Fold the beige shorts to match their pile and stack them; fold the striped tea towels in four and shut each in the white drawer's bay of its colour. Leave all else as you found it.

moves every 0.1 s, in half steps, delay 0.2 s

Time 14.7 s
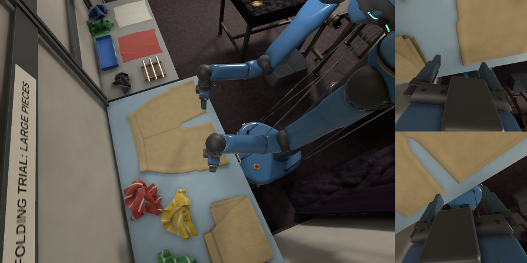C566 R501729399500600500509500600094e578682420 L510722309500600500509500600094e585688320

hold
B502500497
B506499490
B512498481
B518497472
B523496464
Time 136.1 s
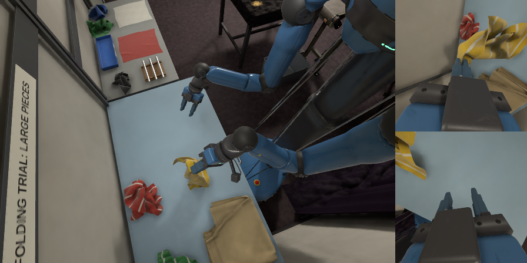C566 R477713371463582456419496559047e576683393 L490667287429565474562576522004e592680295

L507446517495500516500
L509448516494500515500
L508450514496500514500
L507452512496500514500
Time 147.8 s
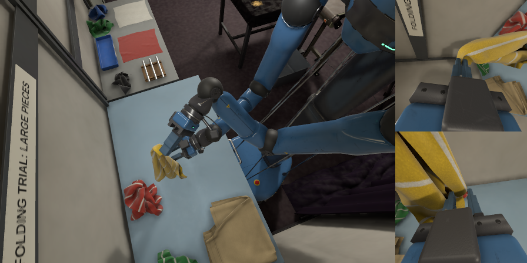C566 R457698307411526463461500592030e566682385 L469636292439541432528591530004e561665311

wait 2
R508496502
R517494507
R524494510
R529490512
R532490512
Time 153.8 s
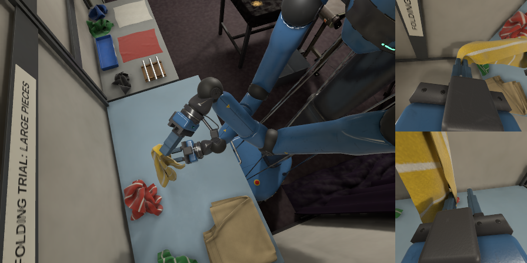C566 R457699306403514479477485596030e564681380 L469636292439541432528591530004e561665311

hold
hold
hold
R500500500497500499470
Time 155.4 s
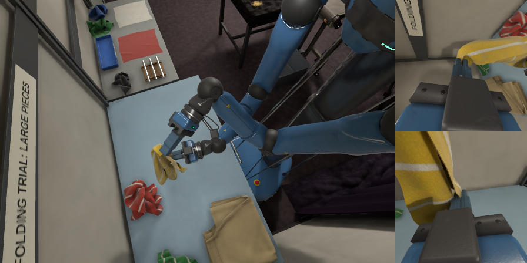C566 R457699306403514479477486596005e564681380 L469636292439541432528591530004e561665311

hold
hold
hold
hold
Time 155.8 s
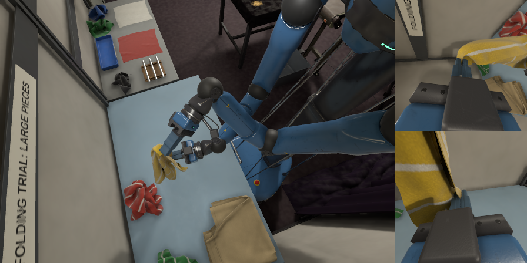C566 R457699306403514479477486596005e564681380 L469636292439541432528591530004e561665311

hold
hold
hold
hold
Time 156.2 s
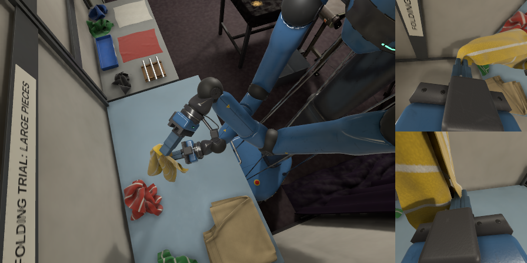C566 R457699306403514479477486596005e564681380 L469636292439541432528591530004e561665311

hold
hold
hold
hold
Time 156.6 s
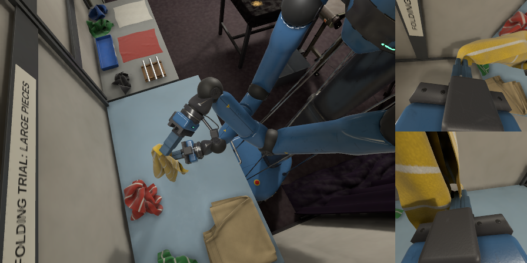C566 R457699306403514479477486596005e564681380 L469636292439541432528591530004e561665311

hold
hold
hold
hold
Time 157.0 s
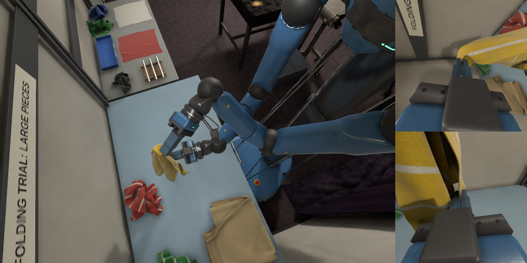C566 R457699306403514479477486596005e564681380 L469636292439541432528591530004e561665311

hold
hold
hold
hold
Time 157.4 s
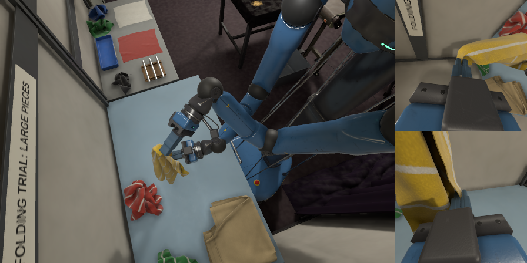C566 R457699306403514479477486596005e564681380 L469636292439541432528591530004e561665311

hold
hold
hold
hold
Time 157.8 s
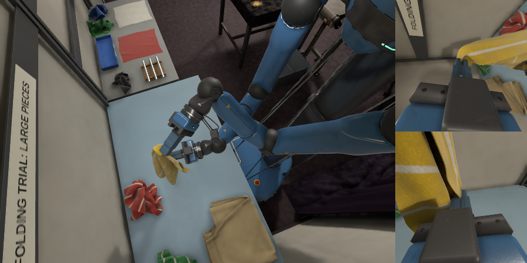C566 R457699306403514479477486596005e564681380 L469636292439541432528591530004e561665311

hold
hold
hold
hold
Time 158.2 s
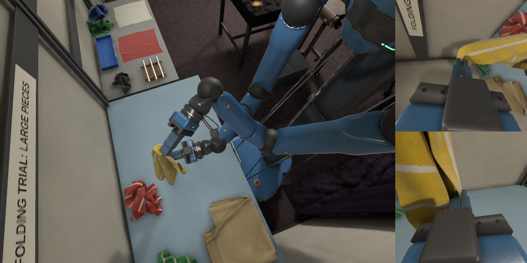C566 R457699306403514479478486596005e564681380 L469636292439541432528591530004e561665311

hold
hold
hold
hold
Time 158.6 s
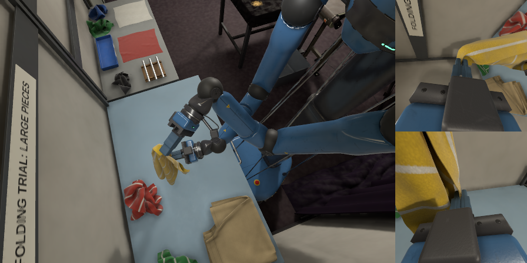C566 R457699307403514481479486597005e564681380 L469636292439541432528591530004e561665311

hold
hold
hold
hold
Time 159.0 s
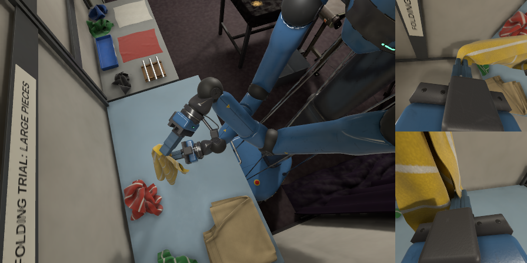C566 R457699306403514479477486596005e564681380 L469636292439541432528591530004e561665311

R501498502503500501500 L502498499
R502496504504498500500 L504500498500502500500
R502496508506496499500 L505502497
R503496510509494500500 L507502496502504499500
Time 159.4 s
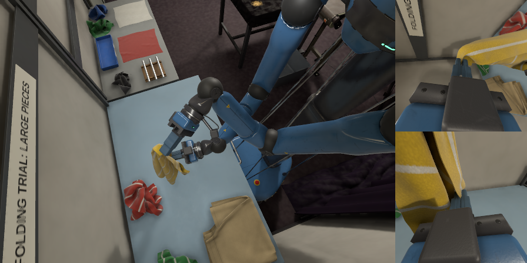C566 R457699306403514479477485596005e564681380 L469636292439541432528591530004e561665311

R503492514513494500500 L511502494502504499500
R505492518515492499500 L511504492503504496500
R504490520517490498500 L515506490503506496500
R505488522521490498500 L515508490503508496500
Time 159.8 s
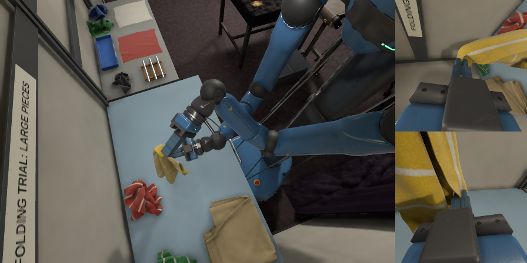C566 R458698308404516476473478594005e566682383 L470637291437542434529591530004e563666310

R506486524524492498500 L517510489503508496500
R508486527524488498500 L518512488504508495500
R506482528526486497500 L518514488504508495500
R507480530529486498500 L518514488504508495500
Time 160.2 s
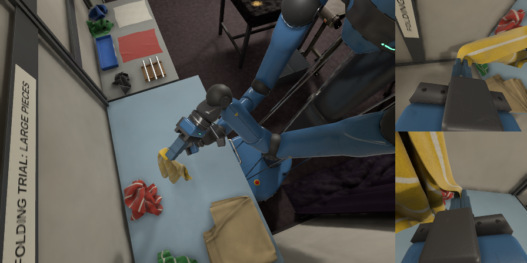C566 R459695313407522472466465587005e569682388 L474639289435545439534589530004e566669307

R507480530529486498500 L518516488502510495500
R509480529529486498500 L518518488502510495500
R508476527529486498500 L518520488504510495500
R508474527529486498500 L518522488504510495500
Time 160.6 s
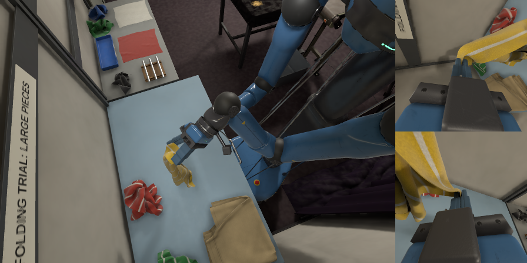C566 R461691320410530467456449574005e573683392 L478642286433549445539587529004e570672304

R511472528530484497500 L517522486503508494500
R509470529530484497500 L517524489503510494500
R508472527529486498500 L518524490504510495500
R510472527529486498500 L518526490504510495500
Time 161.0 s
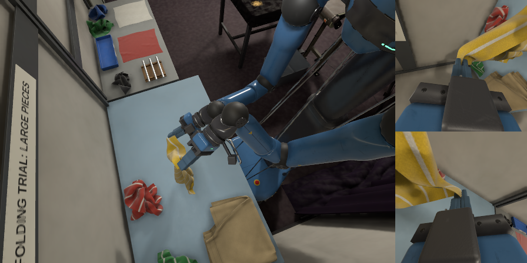C566 R463686326415538465448435555005e575683393 L482647283431553451545585529004e575674300

R511470524529486495500 L517526493503510494500
R510470522528486496500 L516524496503510494500
R510474519528486496500 L514524497503508494500
R510472518528486496500 L515520499504508495500
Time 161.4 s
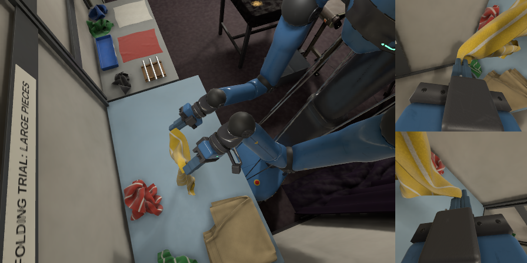C566 R465679332419547465442426534005e574683393 L485653282430557458550582527004e581677297

R510474518526486497500 L513520500504510495500
R511478517526488497500 L512520501503508494500
R509478513524490498500 L512520501502508495500
R508478511522490499500 L512518501503508496500
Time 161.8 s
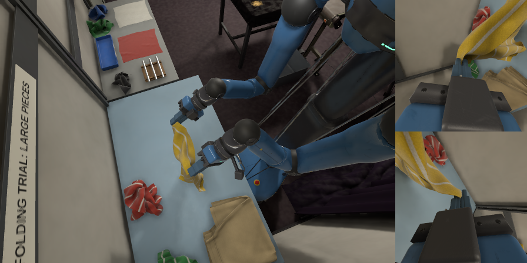C566 R467673337424556467438422511005e570682391 L489658281429561465556579526004e586679295

R510480510520490498500 L509516500503506496500
R510482510518492499500 L507514501503506496500
R508486507517492498500 L508512502503506496500
R507486505514492497500 L508510502501504497500
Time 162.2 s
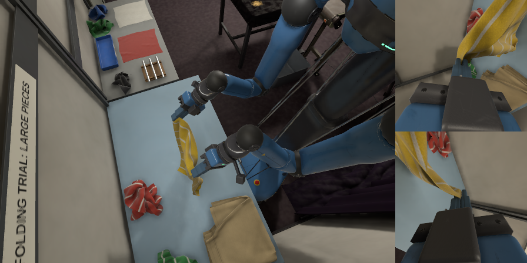C566 R469669339427562471437423492005e566682388 L491662281430564470560577524004e589680294

R505490504511494499500 L505510502501504497500
R504492503509496500500 L503508501
R504494503 L503504501502502499500
R503496501503498501500 L501502502
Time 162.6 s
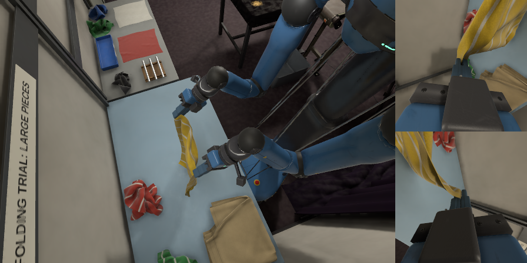C566 R471666341430566474437425479005e562681386 L492665282430566474562575523004e592680293

R501498502
hold
hold
hold
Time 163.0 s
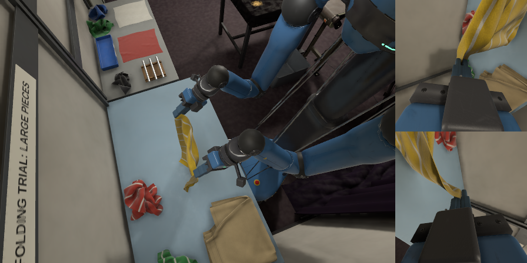C566 R471665341430567474437425477005e562681386 L492665282430567475563574523004e592680293

hold
hold
hold
hold
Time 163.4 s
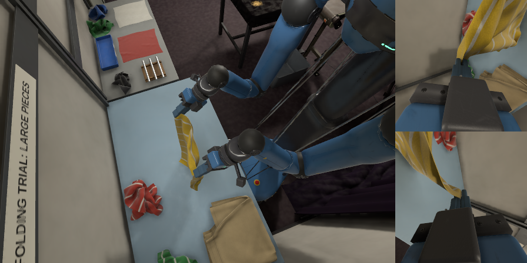C566 R471665341430567474437425477005e562681386 L492665282430567475563574523004e592680293

hold
hold
hold
hold
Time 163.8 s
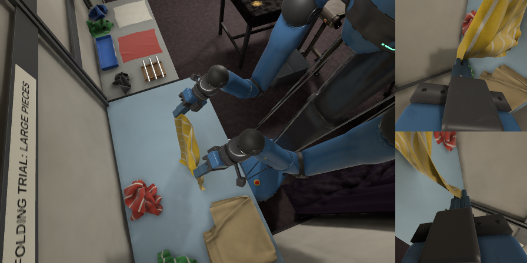C566 R471665341430567474437425477005e562681386 L492665282430567475563575523004e592680293

hold
hold
hold
hold
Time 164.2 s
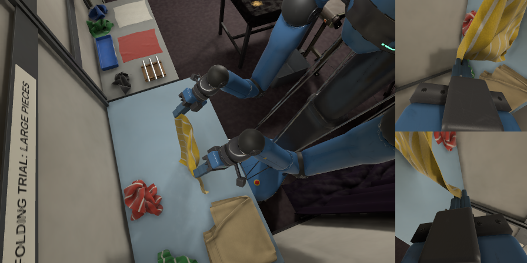C566 R471665341430567474437425477005e562681386 L492665282430567475563575523004e592680293

hold
hold
hold
hold
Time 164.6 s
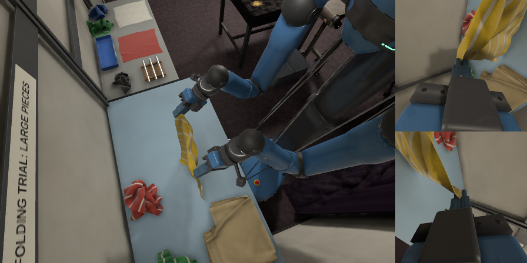C566 R471665341430567474437425477005e562681386 L492665282430567475563575523004e592680293

hold
hold
hold
hold
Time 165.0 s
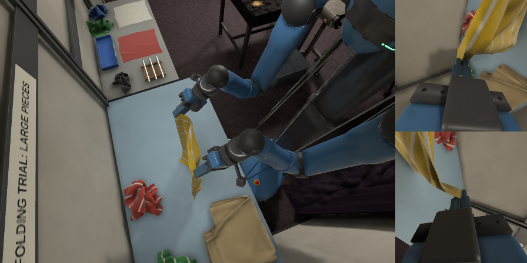C566 R471665341430567474437425477005e562681386 L492665282430567475563575523004e592680293

hold
hold
hold
hold
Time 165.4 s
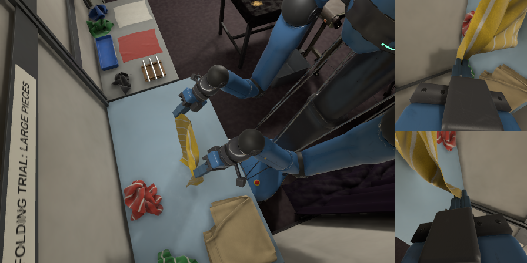C566 R471665341430567474437425477005e562681386 L492665282430567475563574523004e592680293

hold
hold
hold
hold
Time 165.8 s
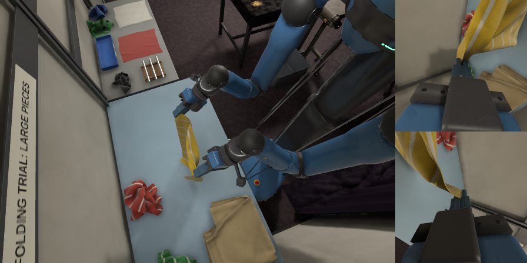C566 R471665341430567474437425477005e562681386 L492665282430567475563575523004e592680293

hold
hold
hold
hold
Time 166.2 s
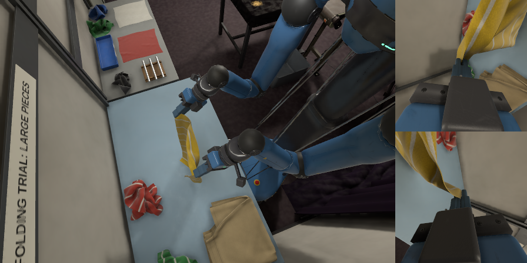C566 R471665341430567474437425477005e562681386 L492665282430567475563575523004e592680293

hold
hold
hold
hold
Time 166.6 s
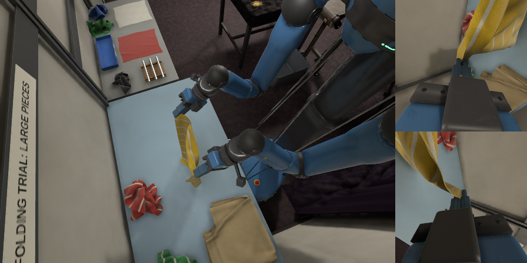C566 R471665341430567474437425477005e562681386 L492665282430567475563575523004e592680293

hold
hold
hold
hold
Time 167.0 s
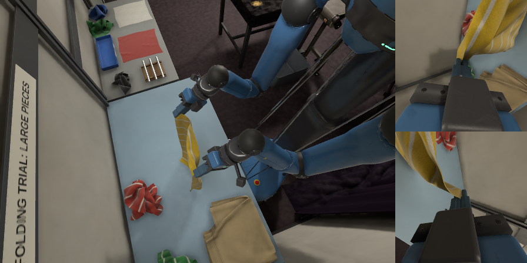C566 R471665341430567474437425477005e562681386 L492665282430567475563575523004e592680293

hold
hold
hold
hold
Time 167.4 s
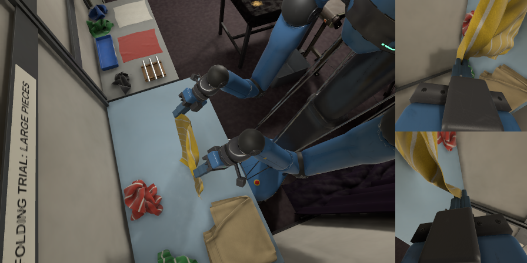C566 R471665341430567474437425477005e562681386 L492665282430567475563575523004e592680293

hold
hold
hold
hold
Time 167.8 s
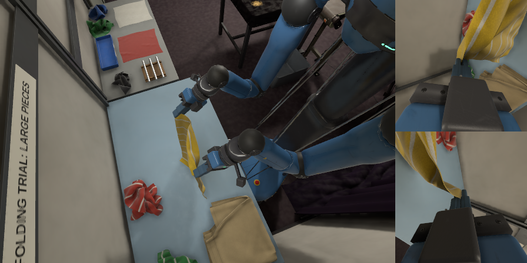C566 R471665341430567474437425477005e562681386 L492665282430567475563575523004e592680293

hold
hold
hold
hold
